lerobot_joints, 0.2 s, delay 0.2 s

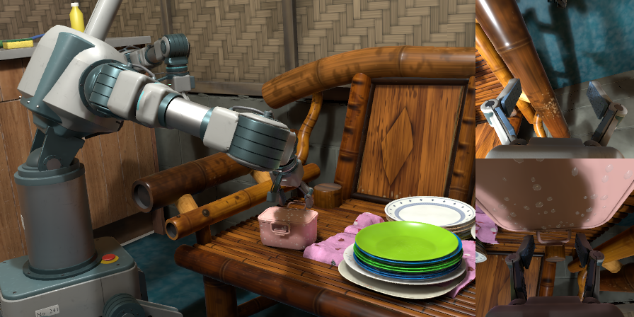R joints 92 64 -83 120 55 -51 29, 567 -218 93, 41 30 -86, -57 82 1, 63. L joints 120 48 -75 135 99 -101 88, 424 158 281, 0 0 -100, 0 100 0, 96. Torso joints 21. Base. Camera -199 -1374 577, 45 86 -25, 87 -48 -7
{"right_j1.pos": 92.2, "right_j2.pos": 64.1, "right_j3.pos": -83.4, "right_j4.pos": 120.3, "right_j5.pos": 54.8, "right_j6.pos": -51.4, "right_j7.pos": 28.6, "right_grip.pos": 65, "left_j1.pos": 119.8, "left_j2.pos": 48.0, "left_j3.pos": -74.5, "left_j4.pos": 135.5, "left_j5.pos": 99.0, "left_j6.pos": -100.8, "left_j7.pos": 88.2, "left_grip.pos": 100, "t1.pos": 20.5, "forward.pos": 0.0, "left.pos": 0.0, "turn_left.pos": 0.0}

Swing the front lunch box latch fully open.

{"right_j1.pos": 91.8, "right_j2.pos": 73.6, "right_j3.pos": -82.4, "right_j4.pos": 128.7, "right_j5.pos": 57.5, "right_j6.pos": -52.3, "right_j7.pos": 27.1, "right_grip.pos": 65, "left_j1.pos": 119.8, "left_j2.pos": 48.0, "left_j3.pos": -74.5, "left_j4.pos": 135.5, "left_j5.pos": 99.0, "left_j6.pos": -100.8, "left_j7.pos": 88.2, "left_grip.pos": 100, "t1.pos": 20.6, "forward.pos": 0.0, "left.pos": 0.0, "turn_left.pos": 0.0}
